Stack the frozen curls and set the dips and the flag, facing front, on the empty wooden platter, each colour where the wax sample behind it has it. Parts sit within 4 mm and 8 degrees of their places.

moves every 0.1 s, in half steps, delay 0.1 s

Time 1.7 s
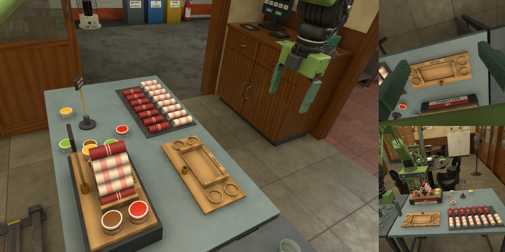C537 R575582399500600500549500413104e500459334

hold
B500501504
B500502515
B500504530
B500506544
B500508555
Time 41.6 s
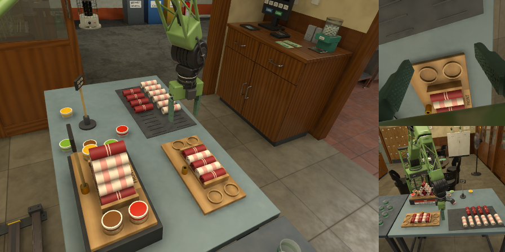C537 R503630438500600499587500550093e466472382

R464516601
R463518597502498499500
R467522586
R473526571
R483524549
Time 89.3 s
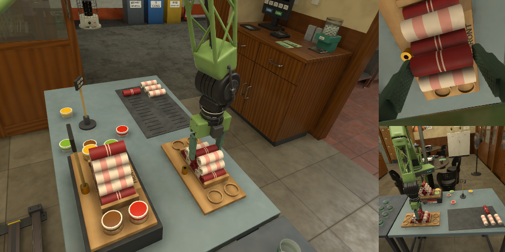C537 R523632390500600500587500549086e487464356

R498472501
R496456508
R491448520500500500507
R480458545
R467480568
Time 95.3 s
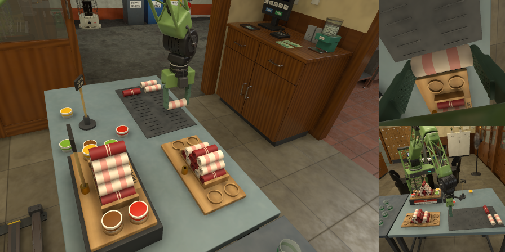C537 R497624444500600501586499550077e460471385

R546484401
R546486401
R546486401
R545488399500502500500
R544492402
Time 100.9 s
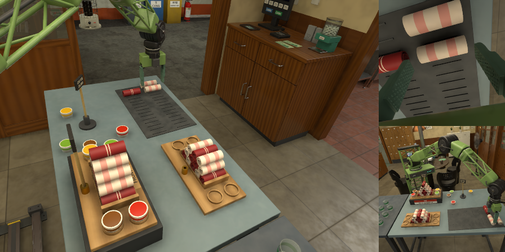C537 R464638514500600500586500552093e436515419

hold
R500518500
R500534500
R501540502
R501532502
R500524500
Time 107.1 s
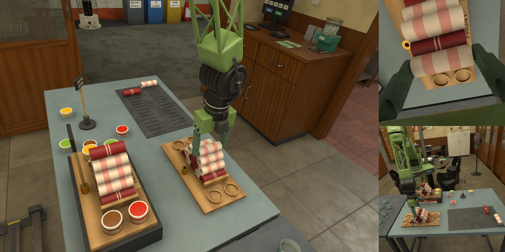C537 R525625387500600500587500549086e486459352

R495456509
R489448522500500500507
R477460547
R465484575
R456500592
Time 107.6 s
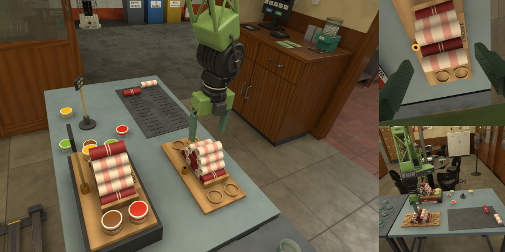C537 R521614395500600500587500549093e479452351

R452502596
R452504596
R453508597500498500500
R453508597
R453508597
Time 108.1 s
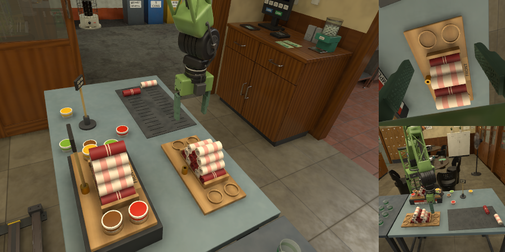C537 R507616424500600499587500550093e467459369

R454510596
R453512597501498502500
R452512596
R453514597
R454514596502498499500
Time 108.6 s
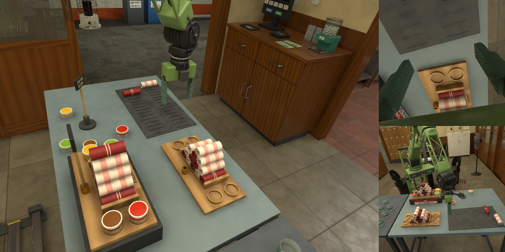C537 R495618448500600499586501550093e459466381

R453516595
R452516596
R454518596
R453520595
R453520595
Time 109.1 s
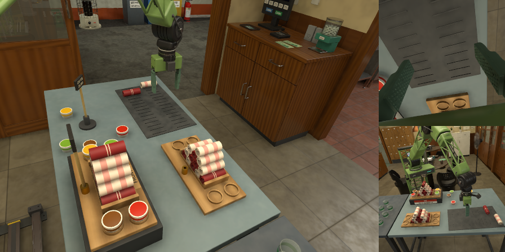C537 R481623477500600499586500551093e447482399

R453520595
R454522596501498502500
R454524596
R455524593502498499500
R453524595
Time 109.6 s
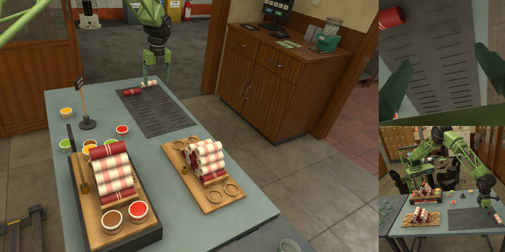C537 R469629501499600499586501552093e440497410

R455526593
R460530581
R469528566
R478522546
R487520526
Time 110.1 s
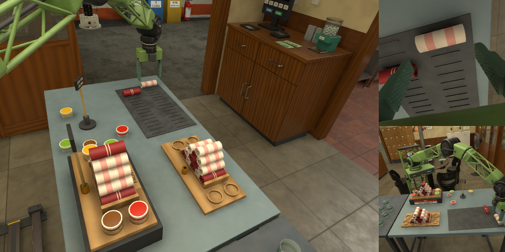C537 R458637524500600499585500552093e431523423

R495510509
hold
hold
hold
R501516502
R501534502
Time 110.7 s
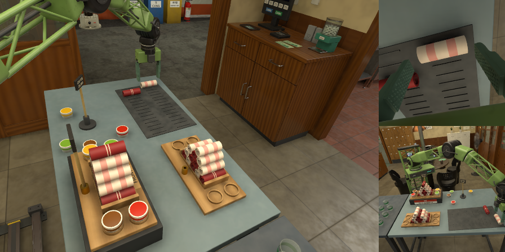C537 R457638525500600500585500552093e431525424

R500542500
R500532500
R500522500
R500516500
hold
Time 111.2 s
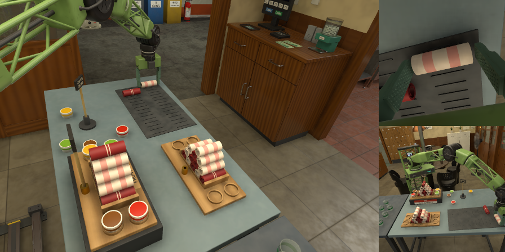C537 R458646525500600500585500552093e431531425

hold
R500500500500500500482
hold
hold
hold
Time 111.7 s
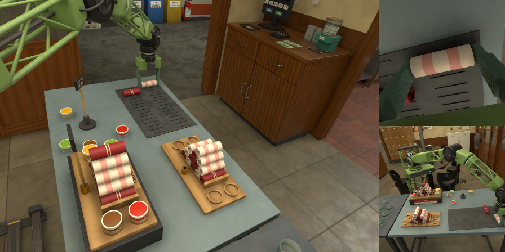C537 R457647525500600500585500552079e431532425

R502498499
R503488495
R506476485
R518464462
R531460439
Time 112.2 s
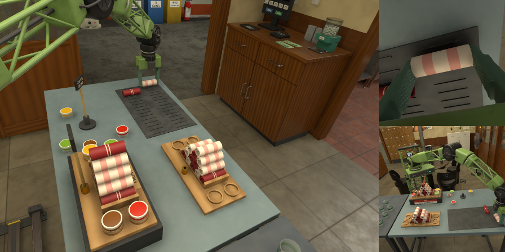C537 R458645523500600500585500552077e432528424

R539460422
R542466412
R544468408498502501500
R544468408
R544470408
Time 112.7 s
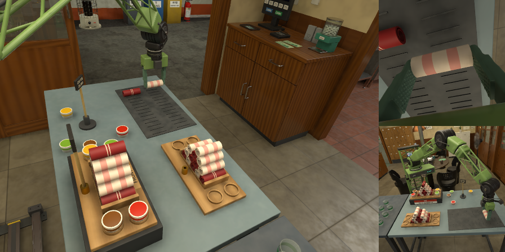C537 R470634500500600500586500552077e441499411

R544470408
R545472409
R545474409
R545476407500502500500
R544474408
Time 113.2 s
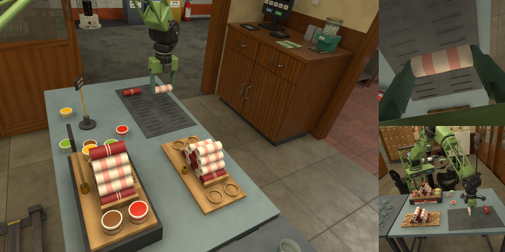C537 R481627477500600500586500552077e448484400

R545476407
R547478408497502500500
R545480407
R545480407
R545482407
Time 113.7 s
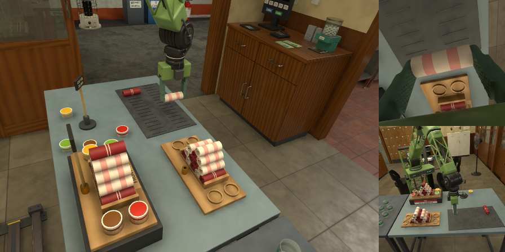C537 R493621451500600500587500550077e457470385

R545482407500502500500
R545484407
R545484407
R545486407
R545486407
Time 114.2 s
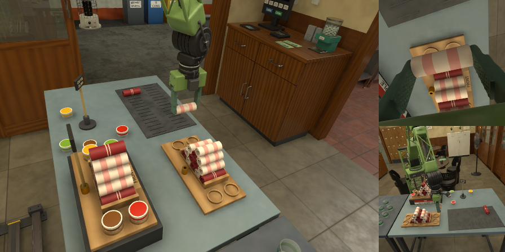C537 R506616425500600501587500549077e466459370

R547490405497502500500
R545492407
R540496419
R533502432500500500500
R520510455
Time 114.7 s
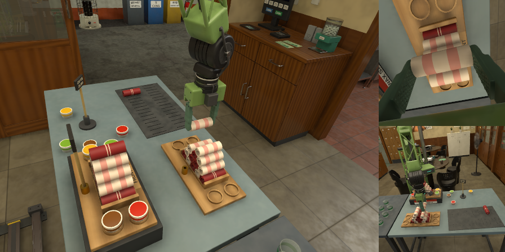C537 R519614398500600500587500549077e477452353

R513514474
R505510491
hold
hold
hold
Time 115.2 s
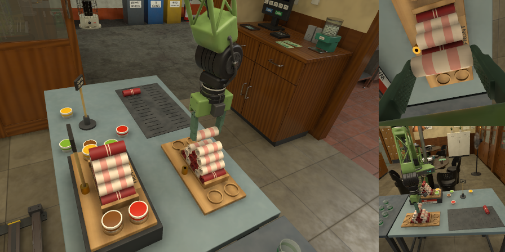C537 R521616393500600500587500549077e479453352

R500514500
R498526501
R500534503
R500532500
R500526500
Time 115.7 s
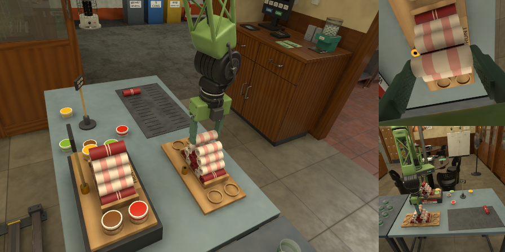C537 R521621394500600500587500549077e481456354

R500518500
R500512500
R500506500500500500509
R500502500
hold
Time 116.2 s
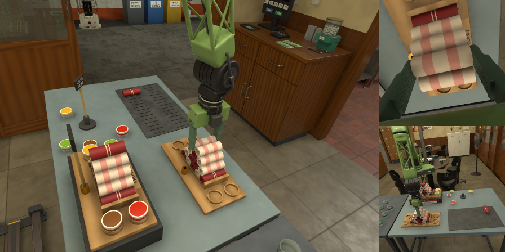C537 R521625393500600500587500549077e483459356

hold
R500498500
R500486500
R498470501
R492454509
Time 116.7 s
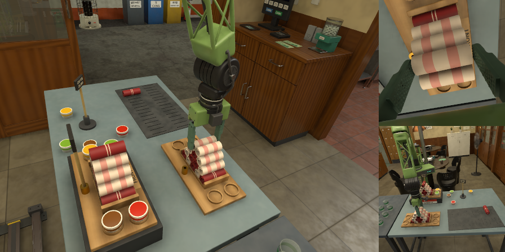C537 R521623394500600500587500549086e483459355

R484448521500500500507
R465462546
R449486570
R438502586
R434504587
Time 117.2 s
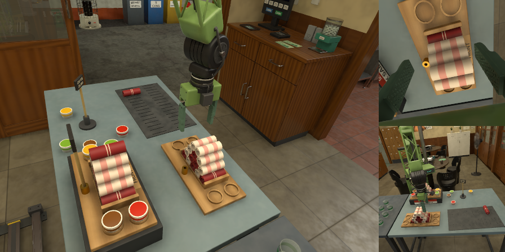C537 R512615406500600500587500549093e473453357

R434506587500498500500
R435510588
R432512588
R432510588
R435512588501498502500
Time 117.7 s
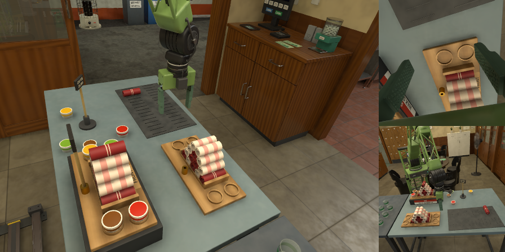C537 R493617430500600499587500549093e460458373

R435516588
R434516587
R434518587502498499500
R434520587
R434522587
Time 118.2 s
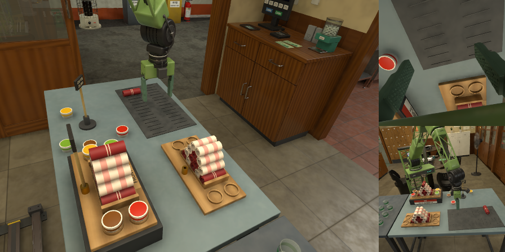C537 R476621454500600500586500551093e447466387

R436524586501498502500
R436524586
R436524586
R436526586
R437528587
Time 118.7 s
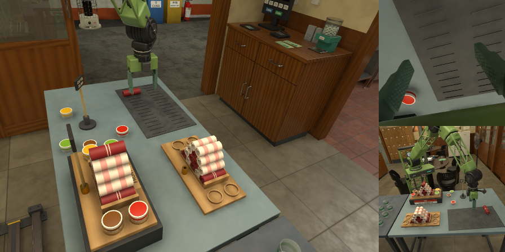C537 R458628478500600500586500552093e435479401

R437530584500498500500
R444532574
R452532562
R469526541
R483518524
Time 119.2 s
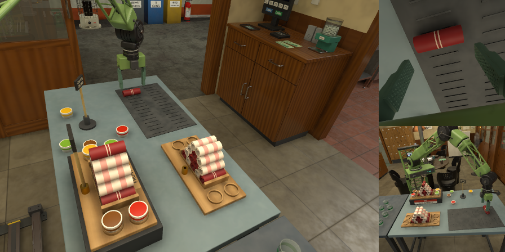C537 R442637499500600499585501552093e423497415

R495510509
hold
hold
R500498500
R500502500
R500516500
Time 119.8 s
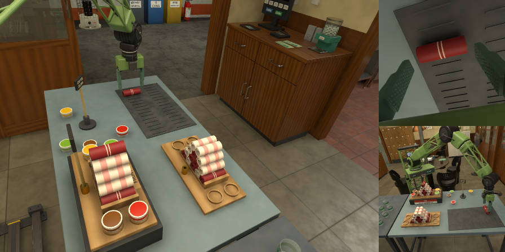C537 R441638500500600500585500552093e423498415

R500534500
R498540501
R498534501
R500520500
R500512500
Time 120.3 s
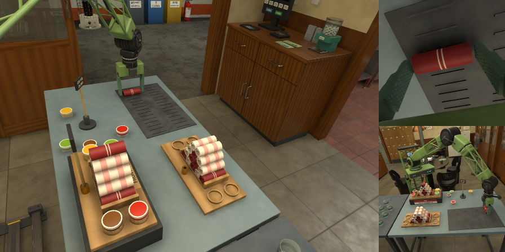C537 R441646500500600500585500552093e423504418

R500506500
hold
R500500500500500500482
hold
hold
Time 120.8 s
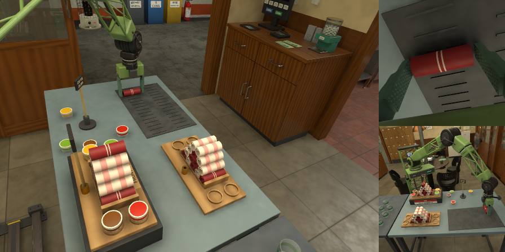C537 R441647500500600500585500552085e423504418

hold
hold
hold
R502498499
R503488495
R510476487
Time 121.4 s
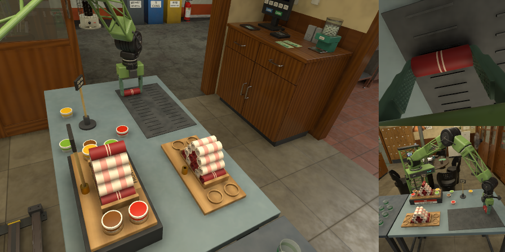C537 R441647500500600500585500552077e423504418

R526464466
R543458445
R555458427500502500500
R558464419
R561466417
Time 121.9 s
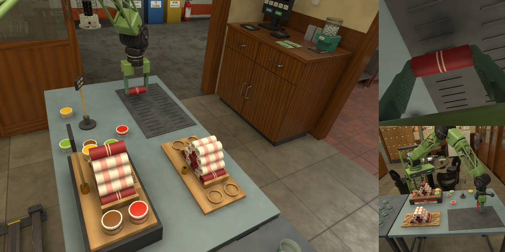C537 R451637486500600500586500552077e429492411

R561468420
R561468420
R561470417
R561472417500502500500
R563472418
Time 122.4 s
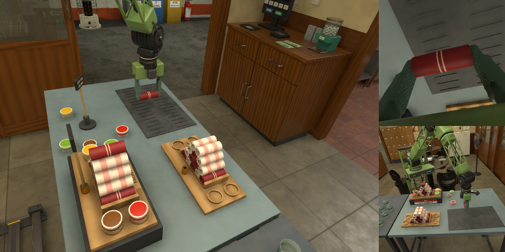C537 R468628464500600500586500552077e441476397

R563474416
R563474416
R563476418497502500500
R561478417
R563480416500502500500
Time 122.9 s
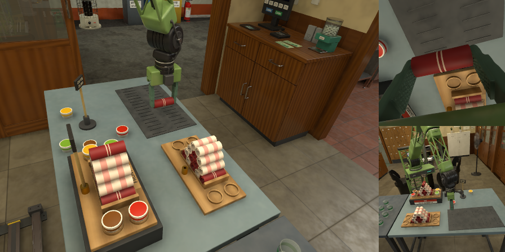C537 R487621438500600500587500550077e455463380

R563480416
R563482416
R563482416
R564484414499502498500
R564486414
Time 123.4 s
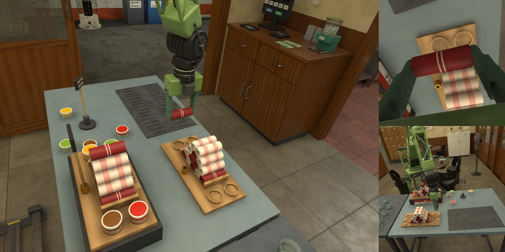C537 R505616415500600501587500549077e467455365

R563488416
R563490418
R555494425
R546498437
R533504458
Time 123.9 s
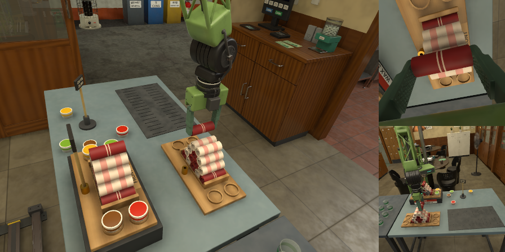C537 R519614395500600501587500549077e476452353

R518510475
R508508488
hold
hold
hold
